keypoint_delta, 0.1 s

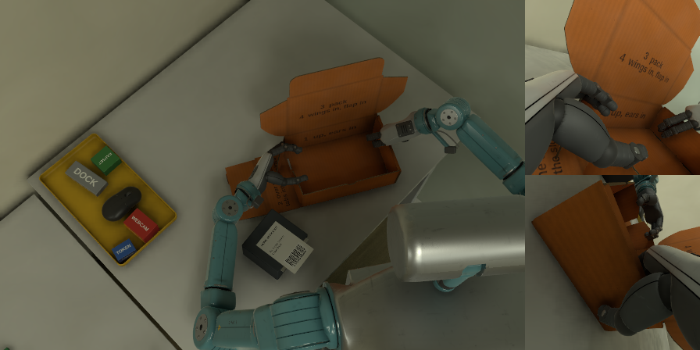R 300 1392 714, -24 91 33, -94 -13 -31, 5, tips 15 38 122, 21 57 123, 4 59 123. L 80 1346 618, 94 28 17, 13 13 -98, 61, tips 26 -11 125, 21 -86 125, 7 -88 125. Base. Camera 2180, -1 92 40, 100 1 0

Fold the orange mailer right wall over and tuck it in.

R506502502479498496490497498t502516494i500491497m500497499 L501512500501499493501500502t489503500i500501500m497501500 B500500500
